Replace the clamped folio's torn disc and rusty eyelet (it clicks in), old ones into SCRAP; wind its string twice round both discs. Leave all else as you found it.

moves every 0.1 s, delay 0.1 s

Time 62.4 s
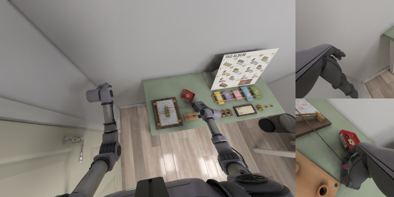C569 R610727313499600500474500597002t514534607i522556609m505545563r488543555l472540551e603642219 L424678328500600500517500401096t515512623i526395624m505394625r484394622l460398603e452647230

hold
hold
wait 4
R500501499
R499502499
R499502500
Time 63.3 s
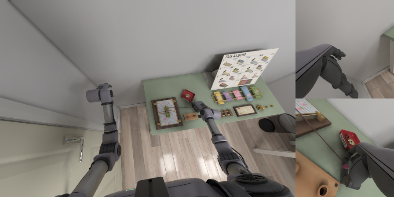C569 R610728313500600500474500597002t514534607i522556609m505545563r488543555l472540551e603642219 L424678328500600500517500401096t515512623i526395624m505394625r484394622l460398603e452647230

hold
hold
hold
Ri499487493
Rt503509497i499492495m500500503r500499502l500499502
Rt502501500i500501499m500499506r500497506l500499504
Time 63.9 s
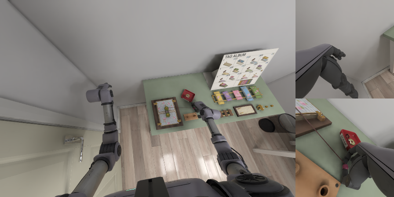C569 R609728313500600500474500597002t514534607i522556609m505545563r488543555l472540551e603643219 L424678328500600500517500401096t515512623i526395624m505394625r484394622l460398603e452647230

Rt502496501i501508500m500499510r500499507l501497506
Rt502495501i501508500m500499508r500498508l501498506
Rt501494501i501507500m500500505r500499505
R500501499i500502500l500500502
Rt500495501r500500501
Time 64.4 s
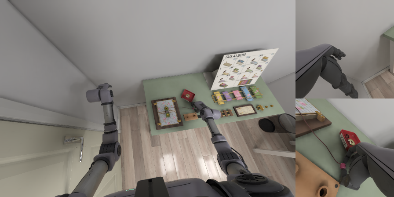C569 R609728313500600500474500597010t516530608i523565609m505543574r489540565l473537559e603643220 L424678328500600500517500401096t515512623i526395624m505394625r484394622l460398603e452647230

R500501497
R500497497
R500491497
R500480499
R501470501t500502499
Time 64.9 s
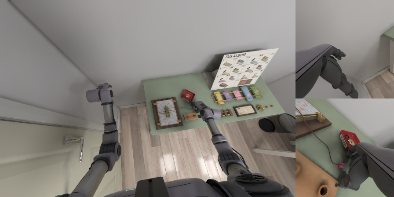C569 R609725312500600500474500597013t515526609i523565609m505544574r489540566l473537559e605641217 L424678328500600500517500401096t515512623i526395624m505394625r484394622l460398603e452647230

R501461500
R500456500
R500456500t500501500
R500461500
R500472500
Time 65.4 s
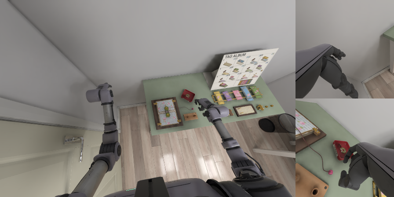C569 R609704313500600500475500597011t516528608i523565609m505544574r489540566l473537559e618632211 L424678328500600500517500401096t515512623i526395624m505394625r484394622l460398603e452647230

R500483501
R500493500
hold
R500500500
hold
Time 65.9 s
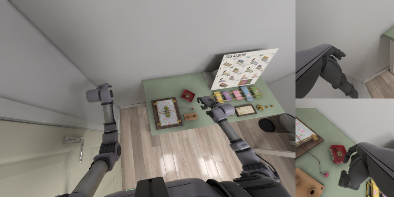C569 R609698313500600500474500597011t516528608i523565609m505544574r489540566l473537559e621629211 L424678328500600500517500401096t515512623i526395624m505394625r484394622l460398603e452647230

hold
hold
hold
hold
hold
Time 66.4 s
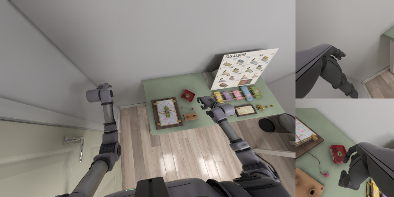C569 R609698313500600500474500597011t516528608i523565609m505544574r489540566l473537559e621629211 L424678328500600500517500401096t515512623i526395624m505394625r484394622l460398603e452647230

hold
hold
hold
hold
hold
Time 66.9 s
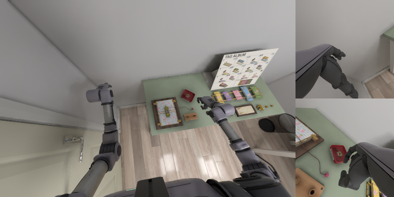C569 R609698313500600500474500597011t516528608i523565609m505544574r489540566l473537559e621629211 L424678328500600500517500401096t515512623i526395624m505394625r484394622l460398603e452647230

done
